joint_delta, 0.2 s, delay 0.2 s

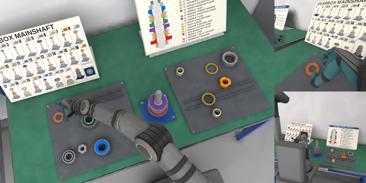R joints -22 67 16 59 45 11 -16, 593 417 35, -12 63 -77, 98 18 0, 33, tips 13 8 94, 12 72 96, 5 37 62. Torso joints 508. Base. Camera 151 165 983, 41 -9 -91, -31 -95 -5

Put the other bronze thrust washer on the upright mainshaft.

R466552481440499497520486t501506498i501493497m500500498
